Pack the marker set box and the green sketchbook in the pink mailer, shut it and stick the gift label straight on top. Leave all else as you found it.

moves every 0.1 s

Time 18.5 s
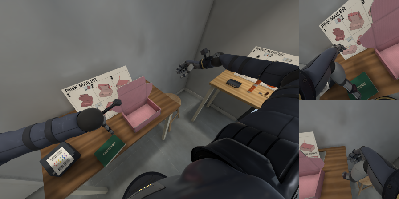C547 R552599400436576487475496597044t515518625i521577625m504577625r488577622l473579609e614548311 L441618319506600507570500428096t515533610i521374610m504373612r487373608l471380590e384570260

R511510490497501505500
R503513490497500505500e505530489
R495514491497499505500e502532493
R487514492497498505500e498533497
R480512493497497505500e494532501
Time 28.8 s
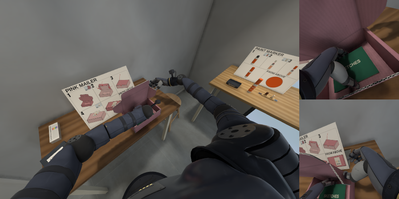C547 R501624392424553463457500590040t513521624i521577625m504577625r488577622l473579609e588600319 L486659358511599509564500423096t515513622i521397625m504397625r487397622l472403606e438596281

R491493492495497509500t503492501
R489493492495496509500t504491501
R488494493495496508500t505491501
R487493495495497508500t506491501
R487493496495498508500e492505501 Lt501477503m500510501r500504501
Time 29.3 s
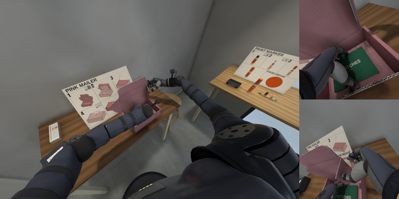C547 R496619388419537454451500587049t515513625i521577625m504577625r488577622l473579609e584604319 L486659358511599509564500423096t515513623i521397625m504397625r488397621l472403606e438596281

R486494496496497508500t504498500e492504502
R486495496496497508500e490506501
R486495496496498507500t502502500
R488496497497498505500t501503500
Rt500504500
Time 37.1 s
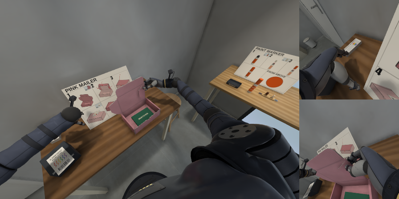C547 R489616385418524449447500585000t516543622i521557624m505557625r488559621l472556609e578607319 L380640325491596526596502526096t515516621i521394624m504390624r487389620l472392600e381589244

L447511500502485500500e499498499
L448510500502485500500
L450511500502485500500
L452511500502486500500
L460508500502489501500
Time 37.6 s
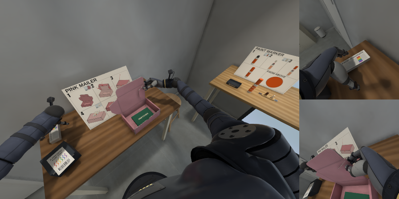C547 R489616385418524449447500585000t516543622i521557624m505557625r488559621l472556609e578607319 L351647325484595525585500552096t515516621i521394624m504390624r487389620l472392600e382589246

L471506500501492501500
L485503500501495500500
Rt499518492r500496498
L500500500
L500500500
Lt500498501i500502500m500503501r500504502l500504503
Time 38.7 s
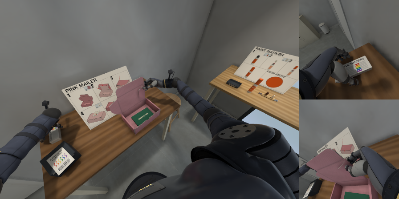C547 R489616385418524448447500585000t516543622i521557624m505557625r488559620l472556609e578607319 L343654324481595525580500560082t515504624i521409626m504404626r488405622l473404606e385591250

L500513500t500489500i500509500m500512500r500512500l500509502
L500508500t500489500i500510500m500512500r500512500l500512501
Lt500489500i500511500m500512500r500512500l500512500
Lt500490500i500506500m500507500r500506500l500510500
Lt500490500i500504500m500506500r500505500l500504500
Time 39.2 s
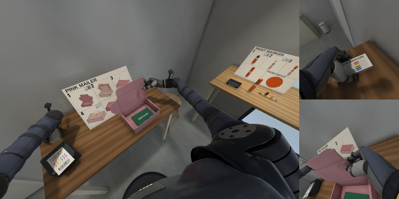C547 R489616385418524448447500585000t516543622i521557624m505557625r488559620l472556609e578607319 L343658324481595525580500560049t515489625i521426626m504424626r488424622l472423609e387593250

Lt500498500i500505499m500501500r500508500l500506500
Lt501486498i500512497m500504498
Lt502474495i499517496m500507498r500503499
Lt502467493i499517496m500507498r500504499l500501500
Lt501466492i499520495m500509498
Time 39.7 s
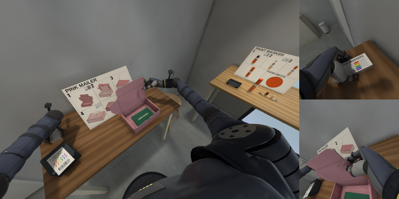C547 R489616385418524448447500585000t516543622i521557624m505557625r488559620l472556609e578607319 L343659324481595525580500560044t516487625i521428626m504428625r488428621l472429609e387593250

L500499500i500521495r500503499l501501500
L500491500
L500479500t499473494i500518495m501507498
L507467499500502500500t499479497i499515497m501505499r500501500
L518460498500505500500i499514497l500500499
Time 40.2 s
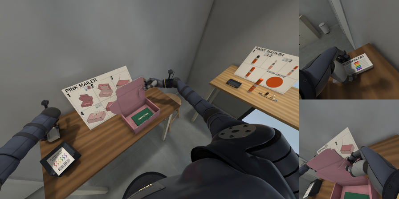C547 R489616385418524448447500585000t516543622i521557624m505557625r488559620l472556609e578607319 L345650323481595525581500559044t516487625i521429626m504428625r487428621l473428609e384590248

L530462496500508500500t499477496m500506499e485490484
L540469495500511500500t500476495i500515496e487491484
L544473495499513500500m500506498l500501500e490493486
L545473495499513499500t500474495r500502500
L546474495500513499500t501470494i499517496m500507498
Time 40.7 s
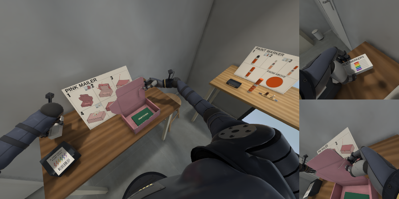C547 R489616385418524448447500585000t516543622i521557624m505557625r488559620l472556609e578607319 L366633321487595528591500542044t515488624i521429626m504428625r487428622l472428609e378586240

L546473496500513500500t501468493i499518495r500503499
L546473496500512500500
L545473496500512499500e500494506
L546473496499513499500t501470494e500491509
L547473496499514500500e499482514
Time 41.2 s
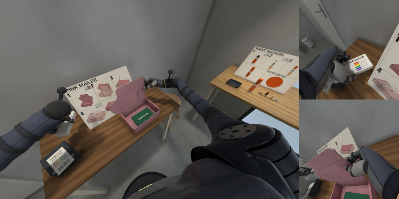C547 R489616385418524448447500585000t516543622i521557624m505557625r488559620l472556609e578607319 L388619319493595531598500522044t515487624i521429626m504428625r487428621l472428609e377583242

L548475498500513500500t501472495i499517496r501502500e498471519
L547478499500513500500t501473495i500516496e500465522
Rt499517492i499488495 L549481501499513499500t500474495m501506498e506469526
L550483502499513499500t500475495i500515496e512475529
L551487505500513500500e516478531
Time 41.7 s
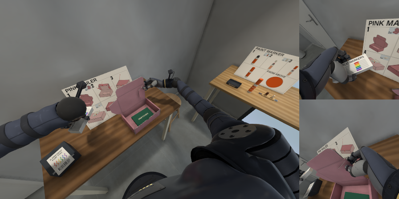C547 R489616385418524448447500585000t516543622i521557624m505557625r488559620l472556609e578607319 L415607318500595531600500497044t515488624i522429626m504428625r488428622l472428609e380568254

L552490507500513500500e520475533
L552493508499513499500t501471494i499516496m500507498e524474533
L551495510499513499500e526484530
L550500513500513499500e529497528
L548507516500514500500e530502526
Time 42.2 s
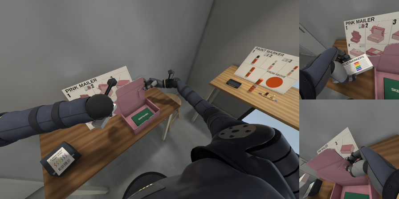C547 R489617385418524448447500585000t516542622i521557624m505557625r488559620l472556609e578607319 L446604324509595530596500471044t515488624i521429626m504428625r488428622l472428609e393559272

L545515519500514500500e530505523
L543519523501513500500e529508520
Rm499488493r501496498 L539523525501513499500e527511516
L536526527500513499500e524511513
L532528530500513500500e526513512
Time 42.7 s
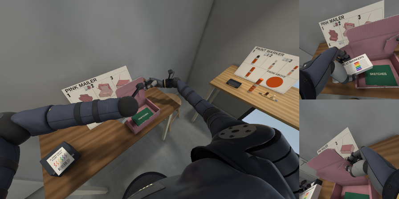C547 R489616385418524448447500585000t516542622i521557624m504557625r488559620l472556609e578607319 L470615336516595526585500448044t515488624i521429626m504428625r488428622l472428609e409563282

L530529532501513500500t501472495e525520509
L527530532501513499500e521532503
L523530531500512499500e521540499
L517524525500509500500e520536497
L512517518501507500500e515527496
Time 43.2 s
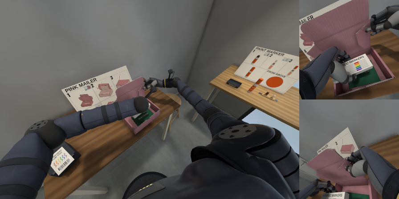C547 R489616385418524448447499585000t516542622i521556624m503557624r488558620l472556609e578607319 L484630352521595521572500430044t515488624i521429626m504428625r488428622l472428609e422579284

L506510511e508515497
L501504504
hold
hold
R501501499t499515494i499491496m501490495r500498499 L497510500
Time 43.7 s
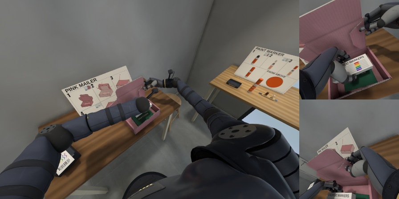C547 R489616385418524448447499585000t516542622i521556624m503557624r488558620l472556609e578607319 L486633355522595521569500428044t515488624i521429626m504428625r488428622l472428609e424583284

R502501498t499506498i500496499m501496498r500499500 L495521500500501500500e498517492
R504501496t500499500i500501500m500501500r500501500 L496530500e502526489
R507501494t500498500i500502500m500502500r500502500l500502500 L498534500e505523490
R512501494t500497500i500503500m500502500r500502500l500504500 L500531499
R515500496t500497500i500504500m500503499r500503500l500505500 L500524499e506516493
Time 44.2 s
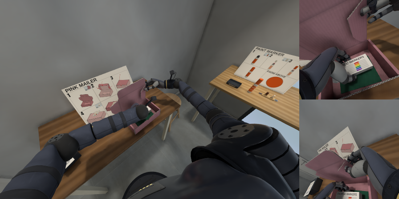C547 R492616383418524448447500585007t516538623i521559625m503561625r488562621l472557609e581607317 L485648355522595521569500427044t515488624i521429626m504428625r488428622l472428609e426593279

R518499502t499488500i500511500m500509499r500507500l500511500 L500518500e505516492
R520499509t499476500i500518500m500519499r500515500l501516500 L500513500e504512494
R523500517t499470501i500524501m501525500r500520501l500524500 L500506500e502506496
R524499520500500499500t500477501i500520501m501521501r500522501l500523499 L500502499t502473495l501501500
R523498513502499496500i500511500m501511500r500513500
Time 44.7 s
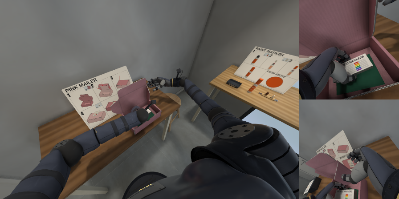C547 R504616389418524449447500585064t515508624i521586626m504588625r488585622l472586610e583604319 L485654355522595521569500427044t515488624i521429626m504428625r488428622l473428609e428598277

R520499503504498493500m500503500 L500501500
R516499498504498493500l501502499 Lt502471494
R512499497503498494500
R506499499502499497500
R502500500
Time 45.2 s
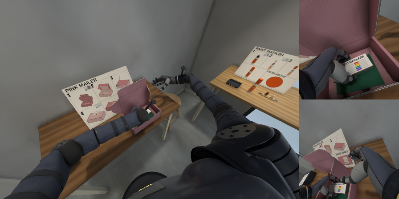C547 R512616389422536448445501583072t515503624i521590625m504591625r488591621l473590609e587600319 L485654355522595521569500427044t515487624i521429626m504428625r488428622l473428609e428598277

hold
Rl499503499
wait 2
R500499499
R500498498
hold
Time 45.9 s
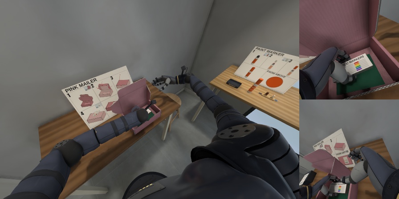C547 R512616389422536448445500583072t515503624i521590625m504591625r488591621l473591609e588600319 L485654355522595521569500427044t515487624i521429626m504428625r488428622l473428609e428598277

hold
R499495492502499496500t500502500i500498500m500498500r499498500l500498501 Lt502475495i499515496m500506498
R498489483504498492500t500510500i500490500m500490500r499490500l500490501 Lt501489499i500507499m500503499r500501500l500500501
R498483474506497488500t500512500i500488500m500488500r500488500l500489500 Lt500501500i500499500m500499500r500499500l500499500
R498481467508497486500t500501500i500499500m500499500r500494500l500497499 L500499500t500501500i500498500m500498500r500498500l500498500
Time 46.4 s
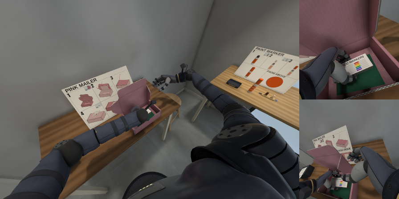C547 R512611380430550449442502582053t515513624i521580625m504581625r487580621l473580609e595595316 L485654355522595521569500427047t516490624i521428626m504427625r488427622l473427609e428598277

R497485463508497484500t500509500i500496500m500498500r500495500l500498500 L500489500t500502500i500497500m500497500r500496500l500497499
R495490460508496484500t500502500m500496500r500497500e529464492 L500476499t500503500i500497500m500496500r500496500l500496500
R494496459508496484500t500504500i500495500m500495500 L498463497501500499500t500506500i500489500m500491500r500490500l500489500
R493502459509496484500t500504500m500499500l500499500 L494456493501499498500t500502500i500490499m500492500l500492500e483485503
R489508462509495484500t501516497i500492499m500497499 L484464479504498496500t500498500i500494499e470492493
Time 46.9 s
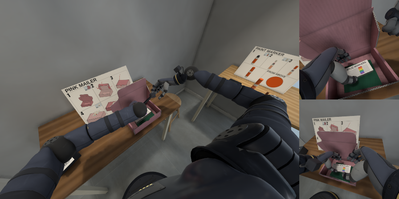C547 R509610359453576456438508578044t515518624i521576625m504578625r487577621l473579610e610577312 L483637353524594524569500428062t515494624i521417626m504418625r488417622l473417609e423593278

R485513465508495484500t500504500i500497500m500498500 L474478465507497494500t500496500l500497500e457503479
R480517469508496484500t500495500i500502500m500499500 L466487460509496493500e452509468
R478521472508496483500 L461490462509495492500e452509461
R476524480509496483500 L458493466509496491500e453507455
R474525489509497484500 L454496472509496492500e454503451
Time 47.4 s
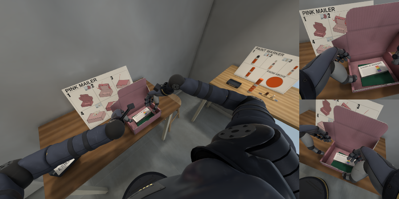C547 R499621345482593466436515575045t515517624i521577625m504577625r487577621l473579610e602584317 L463630334534585541575502434059t516491624i521416625m504417625r488416622l473414609e398596261

R472524499509497485500 L450497479509496492500e458498449
R472523505508496485500 L449497488509496492500e463495449
R476518506506497488500 L451497504509496492500e473493459
R483513505505498491500 L454496520509496492500e482492472
R493507503 L459495528508496492500e489493483
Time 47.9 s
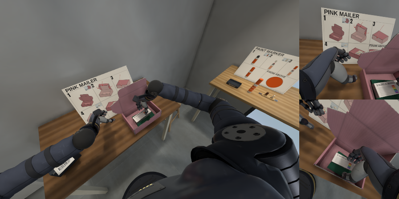C547 R488631347505597477436521574045t515517624i521577625m504577625r487577621l473579610e581596326 L437627336542570557580501440059t516491624i521416625m504417625r488416622l473414609e381593237

R499502501 L464495529508496493500e494496490
L472495524507497495500e497498495
L479497517505498496500e499500498
R500500500 L489498509
hold
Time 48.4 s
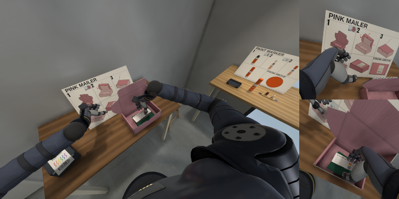C547 R488631347505597477436520574045t515517624i521577625m504577625r487577621l473579610e580597326 L426625345545562565582500443059t516490624i521416625m504417625r488416622l473414609e379592234

L500500500
L501500500500499500500
hold
hold
R499509501 Lt499495500i500505500m500504500r499504500l500505500
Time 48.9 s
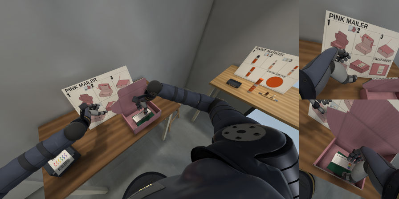C547 R488632348505597478436520574045t515517624i521577625m504577625r487577621l473579610e580596326 L426625346544562565583500444058t515490624i521416625m504417625r488416622l473414609e379592235

R499518502 Lm500505500r499505500
R498525502 Lt500495500i500505500m500505500r500505500l500505500
R499528502 Lt500496500i500504500m500504500r500504500
R499524501 Lt501493500i499504500m500502500
R499519500 L501500501t500498500i500501500
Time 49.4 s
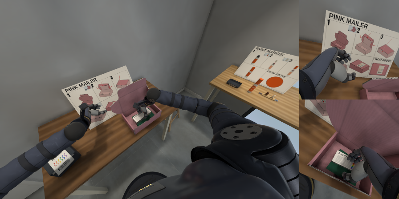C547 R488644348505597477436521574045t515517624i521577625m504577625r487577621l473579610e579601323 L426625345544562565583500444044t515483624i521424625m504423625r487422622l473420609e379592235

R499515500 L509502506t500492499i500505500m500503500
R500513500 L517504512t500502500i500499500m500501500
R501508500 L522505514
L523505510m500499500e513507517
Rm500503502 L519504501m500499500
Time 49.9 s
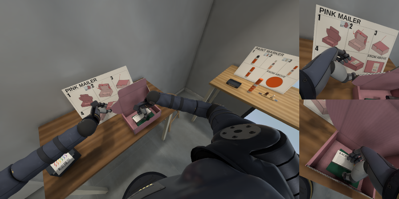C547 R487648349504598479436519575043t515517624i521575625m504574624r487576621l473579610e579602323 L435627351544562565583500444043t515482624i521423625m504424625r487423622l473420609e384596242

Rm500504502r500502501 L515501492
Ri500502501 L515501487
Ri500503501m500506503 L515500488
L517499492501501499500
Ri500503500m500506502 L517498495502501498500t500503500e504505502
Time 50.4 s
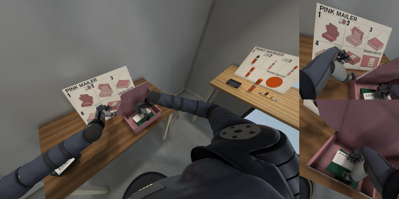C547 R487648349504598479436518575043t515517624i521575625m504574624r487576622l473579610e579602323 L444627345545560566582500443042t515481624i521423625m504424625r487423622l473420609e387600242

Ri500504500m500507502r500503500 L515497499504502497500e504504501
Rm500507502 L514494503506503496500t500504500e504505499
Rm500508503 L513492505507503494500e504506499
L512492507507503494500t503506501
Rm500508503 L511493509507503494500t504507501
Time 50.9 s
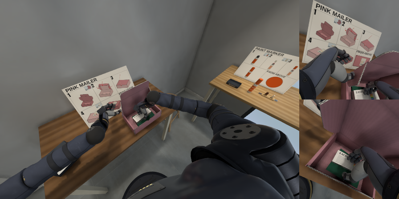C547 R487648349504598479436519575044t515517624i521576625m504575624r488578622l473579610e580602323 L450623347553549569579500439040t512479624i521423625m504424625r487423622l473420609e388602242

Rm500509503 L511492510507503494500t505508501
L510492510507503494500t506508501
Rm500510504 L509492511507503494500t506507501
Rr500501500 L508493512507503494500
Rm500510504 L507493514507503494500
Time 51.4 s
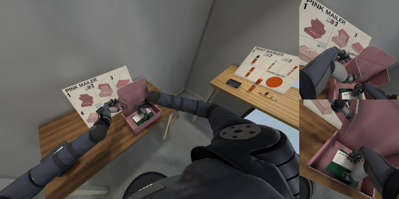C547 R487647349504598479436518575045t515517624i521578625m504575625r488579622l473579610e579602323 L455618352562533571575500434049t517488625i521423625m504424625r487423622l473420609e392606242

Rm500511503r500499500 L508494514507502494500t502500500e516516499
L508495513506502495500t501498500e517516500
Rm500512503 L504498509503501497500t501497500
Rr500499500 Lt500496500
Ri499499500m500512503
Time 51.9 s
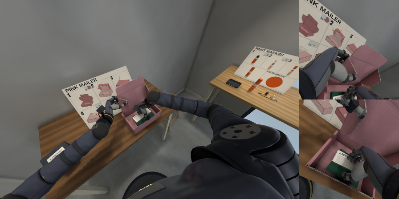C547 R487648349504598479436518575045t515517624i521579625m504575625r488578622l473579610e579602323 L458616356566524571574500432047t517486625i521423625m504424625r487423622l473420609e397611242

Rm500513503 L500501501t500496500
hold
Ri500499500 Lt499497499
Ri501499500m500514503 L499501503t499497499
L499502504
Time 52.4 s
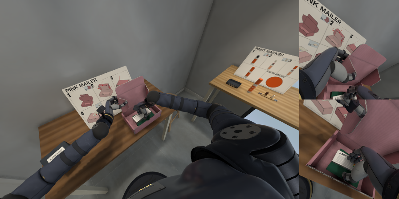C547 R487647349504598479436518575045t515517624i521577625m504576625r488577622l473579610e579602323 L458616356566524572574500432044t516483624i521423625m504424625r487423622l473420609e397611242

Lt499498500
hold
Rm499514503 Lt498499500
hold
Rm499515503 Lt499500500i500505500m500505500r500505500l500505500
L500501503
Li500505500m500505500r500505500l500505500
Rm500515503 Li500505500m500505500r500505500l500505500
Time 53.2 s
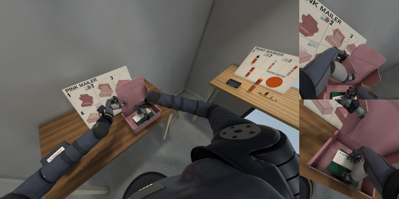C547 R487647349504598479436518575045t515517624i521577625m504576625r488577622l473579610e579602323 L458616357566524572574500432040t515483624i521427625m504428625r487427622l473425609e397611242

Li500505500m500505500r500505500l500505500
Lt500499500i500499500m500502500r500505500l500505500
Rm500516504 Lt501490499i500502499r500504500l500504500
Lr500501500
R501503500 Li500504499m500502499r500502499l500503500
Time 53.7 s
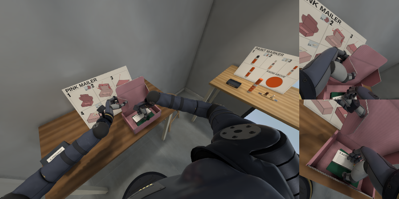C547 R487647349504598479436518575045t515517624i521577625m504576625r488577622l473579610e579602323 L458616357566524572574500432033t515479624i521431625m504432625r487433622l473432609e397611242

R501493500 Lt500493499i500505500m500503499l500501500
R500480501m501515502 Lt500493499i500505500m500503499
R499465502m501505500 Lt500492499i500505500m500503500l500501500
R496454502501500502500m500490498 Lt500491499i500505499m500503500
R491451502503501506500m499487497 Lt500490498i500507498m500504499
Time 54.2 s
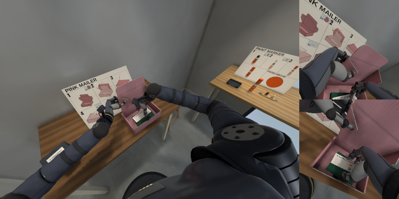C547 R486633349503598479436518575051t515517624i521577625m504588628r488577622l473579610e579598326 L458616356566524572574500432023t515473624i521436625m504435625r487434621l473434609e397611242

R488453503504502509500m500489497 Lt501490498i500508498m500505499
R485454504506503511500m500495499 Lt501490498i499508498m500505499l500501500
R483455505506503512500 Lt501490498i499507498m500505499
R483455505506503513500 Lt501490497i500507498m500505499r500501500
R483455505507503513500e492493508 Lt501489497i500508498m500505499l500501500
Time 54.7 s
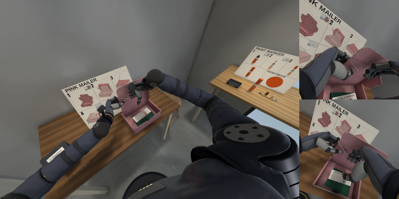C547 R477608352482598489439497579046t515516624i521577625m504577626r488577622l473579610e575594330 L458616356566524572574500432009t515465622i521442624m504441624r487435621l473435609e397611242

R483456505507504513500e490493508 Lt501490497i500508498m500505499
R480458508506504513500 Lt501490497i499508498m500505499r501501500
R475463513507503514500 Lt501489496i499508497m500505498l500501500
R472472518507503514500 Lt501488496i500509497m500506498r500501500
R470483523506503513500 Lt501486495i500510497r500501500
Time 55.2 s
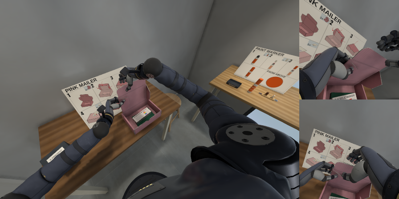C547 R464587359458591504448472581045t515516624i521577625m504577626r488577622l473579610e566593334 L458616357566524572574500432002t515462622i520445624m504444624r488436621l473436609e397611242

R472491523506503511500 Lt502485495m501506498r500502500l500501500
R478495518505503508500 Lt502483494i499511496m501507498
R487498511503502505500 Lt502481493i499512495m500508497r500502500
R495499505 Lt502480491i499514494m500509496r500502500l500501500
Lt502478491m500510496
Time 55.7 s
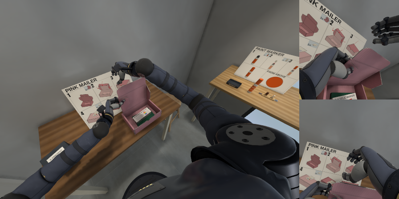C547 R454583367447584511455461580045t515516624i521577625m504577626r488577622l473579610e559596334 L458616356566524572574500432001t515462623i521446624m504445625r488439621l473437609e397611242

Lt502478490i499515493r500502499l500501500
R500501500
hold
hold
Lm502510494l500501500
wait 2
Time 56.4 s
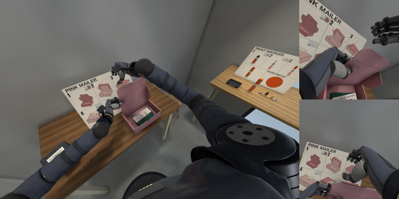C547 R454583367447584511455461580045t515516624i521577625m504577626r488577622l473579610e559596334 L458616356566524572574500432001t515462623i520446624m505445625r488441620l473439609e397611242

R501506500 L500504501
R501512499 L499506502
R501515499 L498509503498499499500
R501514500 L498512503497499498500e505505498
R501511500 L498513503e506507497
